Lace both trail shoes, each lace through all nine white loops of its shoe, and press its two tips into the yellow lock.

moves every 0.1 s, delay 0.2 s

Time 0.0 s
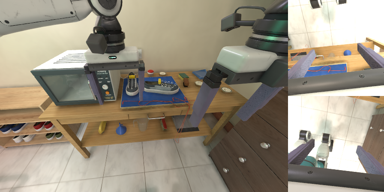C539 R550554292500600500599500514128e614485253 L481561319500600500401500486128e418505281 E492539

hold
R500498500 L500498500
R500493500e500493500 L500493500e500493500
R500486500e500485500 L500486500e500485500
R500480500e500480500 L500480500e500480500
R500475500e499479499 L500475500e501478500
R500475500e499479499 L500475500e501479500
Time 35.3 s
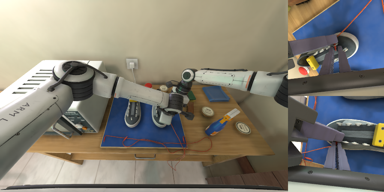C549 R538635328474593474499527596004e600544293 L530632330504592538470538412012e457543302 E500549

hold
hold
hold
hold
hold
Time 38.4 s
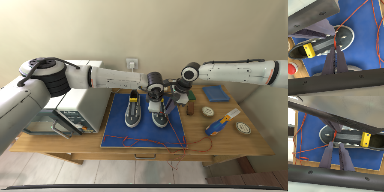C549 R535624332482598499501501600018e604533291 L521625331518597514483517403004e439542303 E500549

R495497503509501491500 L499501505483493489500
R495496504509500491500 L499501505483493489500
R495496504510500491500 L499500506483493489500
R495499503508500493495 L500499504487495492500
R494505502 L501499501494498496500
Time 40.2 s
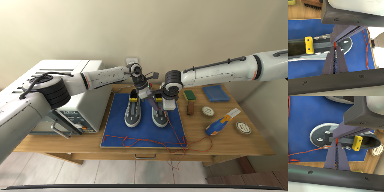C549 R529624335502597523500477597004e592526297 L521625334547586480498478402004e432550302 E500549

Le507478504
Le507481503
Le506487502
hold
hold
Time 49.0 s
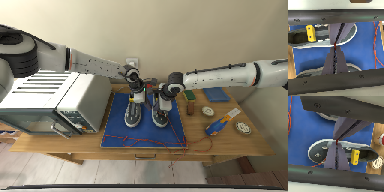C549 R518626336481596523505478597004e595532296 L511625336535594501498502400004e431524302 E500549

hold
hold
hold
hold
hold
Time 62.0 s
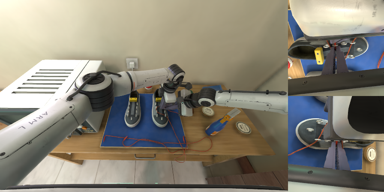C549 R537632342458582538508461592004e620544277 L529629341495600508507509401004e470549297 E500549

hold
R501499499
R504493497
R506489496 L499499500
R504493497 L494496499500501502500
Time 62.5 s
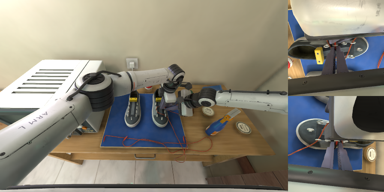C549 R537632342458582538508461592011e620544277 L529629341495600508508509401004e470549297 E500549

R501496500500500501507 L489493499500500504500
R498493500500500506500 L487493499500500505500e497498502
R498488501500500510500 L487493499500500505500e498499502
R498488502499502507500 L489494498
R496491502497504502500 L491494499
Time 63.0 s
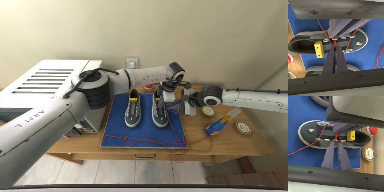C549 R538627341453580538510462592011e623542273 L525627341489599508506509401004e468547298 E500549

R494493502496504501500 L492495499
R494495502496504500500 L493496500500501498500
R495496502496505493500 L497496502505504490500
R495496503496504486500 L501496505509508481500
R493496503496504483500 L501496506510510479500
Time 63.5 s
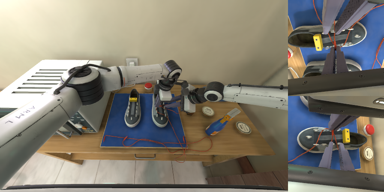C549 R535623342456582537518468593018e621540276 L520624341494599512504513401004e456546301 E500549

R494496503496505481500 L500497507512511481500
R495495503496506482500 L500498508513511483500
R494494503496506485500e464485526 L500499509513511485500
R494494502496505485500 L500499509514512487500
R494495502496505483500 L500498508514512489500
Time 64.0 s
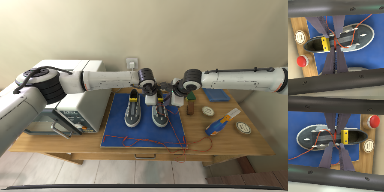C549 R532620344488594532517470594018e604533291 L520622345532589532493536407004e428550301 E500549

R493498503497505486494 L499498506510509493500
R493504503498502493500 L499500503504505497500
R496508503
R498506502500500500500
R498503501501500500488
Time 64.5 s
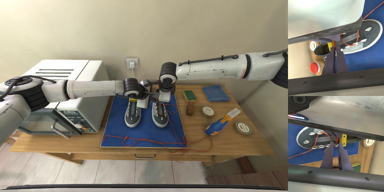C549 R529620345508596528517471594012e589530298 L520621348547579539485551415004e419553298 E500549

hold
hold
R500500500 L501499500
hold
hold
L500499500501500500510
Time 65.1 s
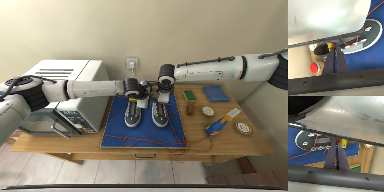C549 R528621346508596528517471594004e588531299 L520622348547580539485550415004e419553298 E500549

L500499500501500500508
hold
hold
hold
hold
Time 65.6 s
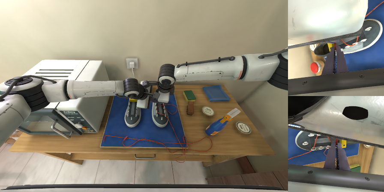C549 R528621346508596528517471594004e588531299 L520621348546579539485551415012e419553298 E500549

R500501500500500499500 L495498499
R501503500500500496500 L487494498
R502505500500500494500 L485497499497501497509
R502505500500500494500 L489506500492502492500
R502507500500500492500 L492512502489503489500
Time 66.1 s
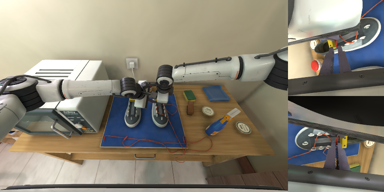C549 R528622346511595528516470594004e586532299 L517620347547579539485551415012e416552298 E500549

R503511500500500488500 L493512503489504487500
R503510500500500489500 L492512503489504487500
R502504500500500494500 L492512502489504487500
R501500500 L495508502492503490500
L498504500
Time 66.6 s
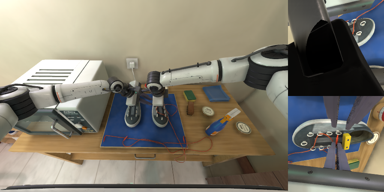C549 R530626346528592528510468594004e575534302 L512626348568571518489534406021e408560292 E500549

hold
L500500499500500500500
hold
hold
Le501495503
Le501486506
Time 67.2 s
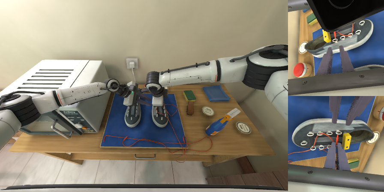C549 R530626346528592528510468594004e575534302 L511627349571569515490531406021e408563291 E500549

L501499500e502481508
Le503481508
Le503482507
Le503483506
hold
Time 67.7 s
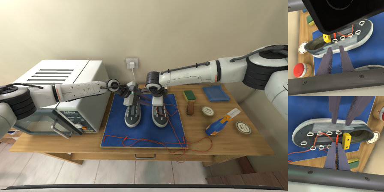C549 R530626346528592528510468594004e575534302 L511627348571569515490531406021e409554294 E500549

Le502496502
hold
hold
hold
R498502501 L502501500500500500491
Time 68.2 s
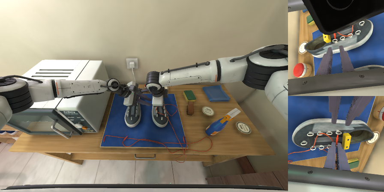C549 R530626346528592528510468594004e575534302 L511627348571569515490531406021e409551295 E500549

R495503502 L504502500
R494503502 L504503500
R494503501 L504503500
R494502501 L505502499
R494501501 L505502499
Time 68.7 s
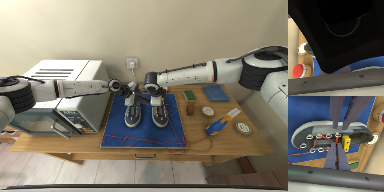C549 R528628346528592528510468594004e573535303 L513628348571569515489531406012e411551296 E500549

R494502501 L505503500
R494502501e494499501 L507505501
R496501501e496497500 L508505501
L507504500
R500500500 L504502500
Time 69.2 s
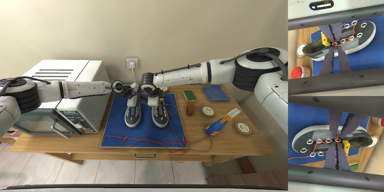C549 R525628347528592528510468594004e570535303 L516630348571569515489531406012e414553297 E500549

hold
hold
L500500500500500500487
hold
hold
hold
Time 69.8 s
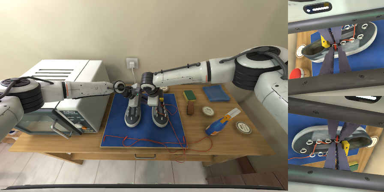C549 R525628347528592528510468594004e569535303 L517631348571569515489531406012e415553297 E500549

hold
hold
R500500500500500500510
R500500500500500500505
hold
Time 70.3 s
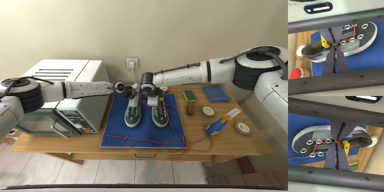C549 R525628347528592528510468594004e569535303 L517631348571569515490531406004e415553297 E500549

hold
hold
hold
hold
hold
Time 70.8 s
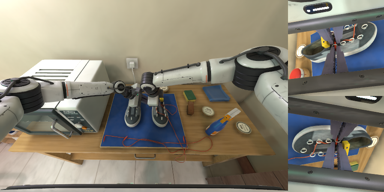C549 R525628347528592528510468594009e569535303 L517631348571569515489531406004e415553297 E500549

R500496499
R499489497
R501479498500500500509 L497500501500500502500
R505469500 L491500502500500506500
R506465502499499503500 L488500503500500508500
R502468503499498507500 L487500504500500509500
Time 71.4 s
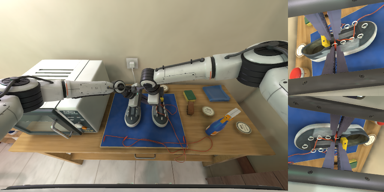C549 R525619346528592528510468594009e572530303 L516631349568572515488531406004e416550298 E500549

R497472504499497511500e525486493 L487500503500500507500
R492475506499495516500e530490491 L488499502500500504500
R488476507498494519500 L491495502499500500500
R487477507498494520500 L494488502499500498500
R487477507499494520500 L495478501498500494500
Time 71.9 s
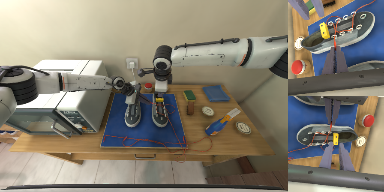C549 R524605349506596528510472595018e584524299 L510631350561578515485529406004e416545299 E500549

R486476507499494520500 L495467501497500489500
R486476507498494520500 L493460502496500487500
R486475507498494520500 L492456503495500486500e479502489
R486475506499494520500 L492454504495500486500
R486473505499494519500 L492453504496500487500
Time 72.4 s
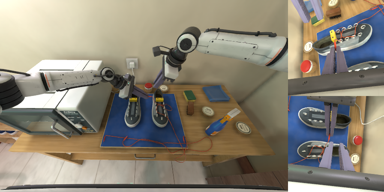C549 R515590353463590522508479597018e601529293 L506612351575566511491525404004e404546293 E500549

R485470503499494519500 L492454504496500488500
R483467503499494520500 L491454504495500488500
R483467502499494519500e503509499 L491454504496500488500
R485469500498495516500 L491455505496500488500
R487473499499496514500 L493459504496500489500
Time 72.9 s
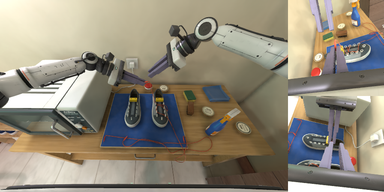C549 R507573355431571514503483599018e604535291 L500585354588547506497519402004e397545289 E500549

R489479499499496511500 L494467503497500491500
R490489500499498508495 L496479502498500494500
R488501500 L498491501
R489508501
R492506501
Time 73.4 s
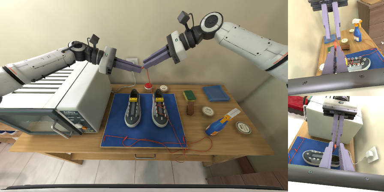C549 R500564354419557509501486599013e603539292 L498570355593535504499514401004e396545288 E500549

R497504500500500500487
hold
R500501500
hold
hold
hold
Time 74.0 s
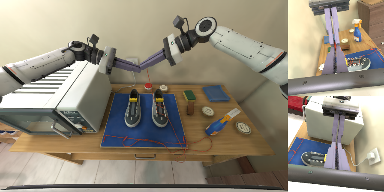C549 R498566355418557509501485599004e601540292 L498571355593535504499514401004e396545288 E500549

hold
hold
L500500500500500500510
L500500500500500500508
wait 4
L495501500
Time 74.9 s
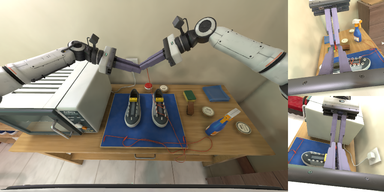C549 R498566355419557509501486599004e601540292 L498570355593535504499514401012e396545288 E500549

L486503501
R501506503503494496500 L472503494500500500509e483499486
R504517509508482489500 L457502481e469497473
R506525512511475485500 L461511472501499503500e466496468
R507527513512473484500 L482530469500498510500
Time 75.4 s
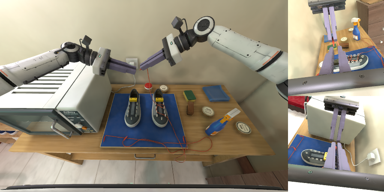C549 R499570357422563502487480597005e595540296 L486571352593536505500515401012e388545282 E500549

R510527513512473483500 L505542472500496515500
R511527512512474483500 L521548477501496517500
R512526509514474484500 L529550480501496517500
R514526506516475484500 L531550482500495517500
R517527502514475483500 L530548482500495517500e526475528
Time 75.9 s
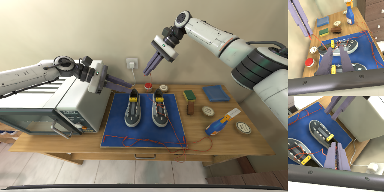C549 R503583362445583486439473575005e572535303 L487591338582556511502516401021e381542275 E500549

R520528497510474484500 L528546482501495517500
R523529492508474484500 L521537486501496514500
R526530487509475484500e521502499 L510519493e519486513
R527528483510476486500e533500498 L501505499500499502500e507495504
R523530480508480489500e532503497 Le500499500
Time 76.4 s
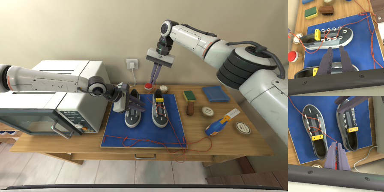C549 R516600360484598488404488525005e565534303 L502615329563576518505518402021e398529290 E500549

R517531482506485491500 L500499500
R508529487503492495500
R502521492
R500511496
hold
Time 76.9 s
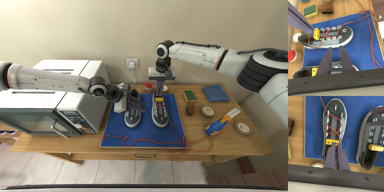C549 R523615352500600496400500501005e576537302 L501615329562576518505518402021e398529290 E500549

hold
hold
R500500500
R499503500502500500500
R499505500503500501500
R500506500
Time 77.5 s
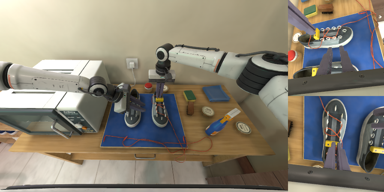C549 R523617352500600497400500501005e577539302 L501615329562576518505518402021e398529290 E500549

R501507501501500500500
R500507500
R499507500
R499510500
R500511500
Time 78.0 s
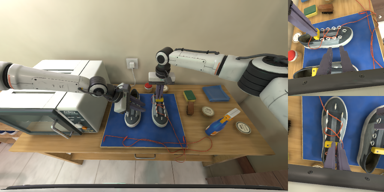C549 R523620352500600500400500501005e578540302 L501615330562576518505519402021e398529291 E500549

R500509500
hold
hold
R500504499
R500502499
R500500499
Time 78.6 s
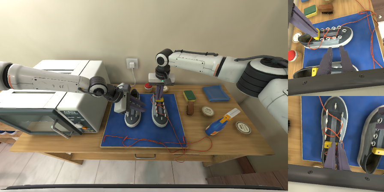C549 R523621352499600500400499501005e578541302 L501615330562576518505518402021e398529291 E500549

R499497500
hold
hold
R500498500
hold
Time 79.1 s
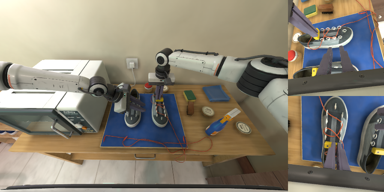C549 R523620351499600499400499501005e578540302 L501615329562576518505518402021e398529290 E500549

hold
hold
R500498500
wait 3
R500498500
R500497500
R500497500
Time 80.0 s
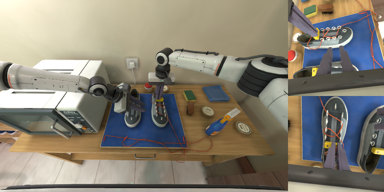C549 R523620352499600499400499501005e578540302 L501615329562576518505518402021e398529290 E500549

hold
R500498500
hold
hold
hold
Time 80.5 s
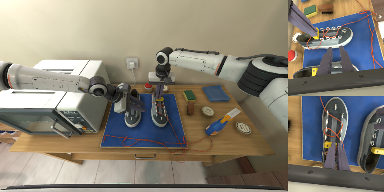C549 R523619352499600499400499501005e578540302 L501615329562576518505518402021e398529290 E500549

R500502500
R500504500500500500511
R500504499
hold
hold
hold
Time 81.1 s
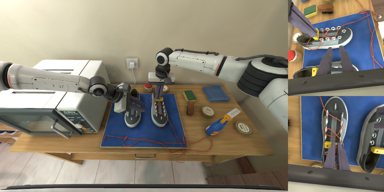C549 R523620352499600500400499501005e578540302 L501615329562576518505518402021e398529290 E500549

R501501499
R500498497500500500506 L502502497499500501500
R500483485502500500500e515484497 L508510480497500508500
R502470470504500500500e527478494 L513517466496500514500
R511481458505501500500e538486488 L509512476498499511500
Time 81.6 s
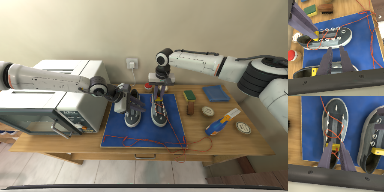C549 R523620351499600499400499501022e579540301 L502615329562577517505518402021e399529291 E500549

R519502452504501499500e541496484
R526515452504501499500e541500481 L499501500
R531521454504501500500
R533523455503500500500
R533524456503500500500
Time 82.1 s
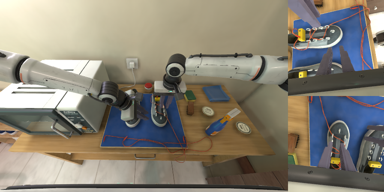C549 R531615329500600509400500502022e599534294 L505620320550585515504515401021e409523295 E500549

R533523457504501500500
R533522456504501499500
R532522456503500499500
R530521460503500500500
R518513475
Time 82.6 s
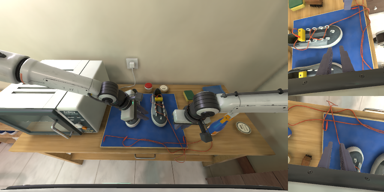C549 R551629302500598518400500503022e623541274 L505620320550585515504515401021e409523295 E500549

hold
R500500500
hold
hold
hold
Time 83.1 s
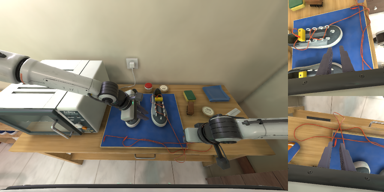C549 R557634293500598520400499503022e627543267 L505620320550585515504515401021e409523295 E500549

R500501500
R501502500
hold
hold
hold
R500507509501501500491
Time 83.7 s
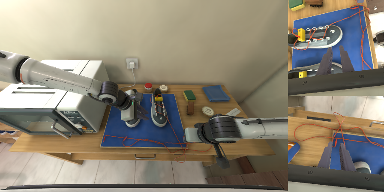C549 R557634293500598520400500503022e627543267 L505620320550585515504515401021e409523295 E500549

R500515518
R500516519500501499500e491503513
R499514516e492502512
R499513512e494505507
R500512506e496505504
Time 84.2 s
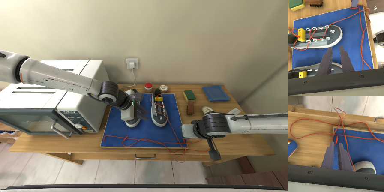C549 R557640301501598521400500505013e624545272 L505620320550585515504515401021e409523295 E500549

R500510503
R500508501
R499505500
R497502500
R497502500
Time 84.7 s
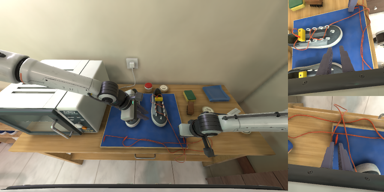C549 R557646303501598521400500505013e622547273 L505620320550585515504515401021e409523295 E500549

R499503500
hold
hold
R500501500500500500487
hold
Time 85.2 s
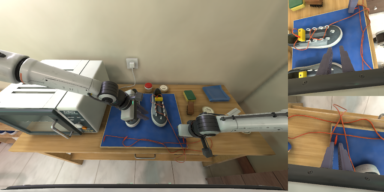C549 R556646303502598521400501505013e621548274 L505620320550585515504515401021e409523295 E500549

hold
hold
hold
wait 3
R497487504500505502500
R494476508500512505500
